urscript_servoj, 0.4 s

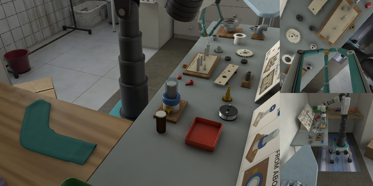R joints 62 24 -75 110 -114 100 78, 373 26 923, 0 1 -100, -100 -5 0, 16, tips 0 -14 199, 13 8 199, -13 7 199. Torso joints 434. Base. Camera 543 -1124 1377, -34 76 -56, 92 38 -5
servoj([1.0907, 0.4112, -1.3108, 1.9198, -1.9815, 1.7540, 1.3599])
rq_move(231)
set_thumb([0.000, -0.014, 0.199])
set_index([0.013, 0.008, 0.199])
set_middle([-0.013, 0.007, 0.199])
set_torso([0.434])
set_base([0.000, 0.000, 0.0000])

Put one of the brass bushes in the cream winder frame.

servoj([1.1013, 0.6172, -1.2584, 1.9979, -1.9145, 1.7451, 1.2609])
rq_move(252)
set_thumb([0.000, -0.004, 0.195])
set_index([-0.001, 0.001, 0.194])
set_middle([0.001, -0.001, 0.194])
set_base([0.000, 0.000, -0.0001])
